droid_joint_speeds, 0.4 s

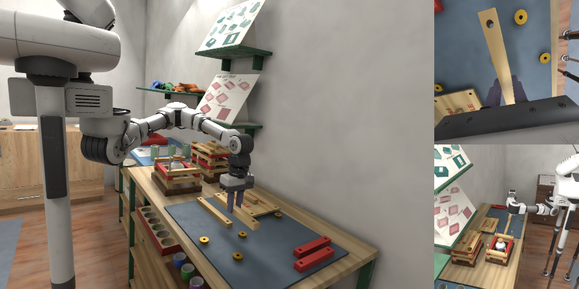R joints -37 102 93 122 81 81 7, 613 -170 107, 0 0 -100, -100 2 0, 23. Torso joints 645. Base. Camera 116 -753 490, 55 80 -21, 83 -55 9

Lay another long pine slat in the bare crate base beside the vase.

[-0.62, 0.07, -0.24, 0.08, -0.18, 0.13, 0.54, 0.87, 0.000, 0.000, 0.000, 0.000]
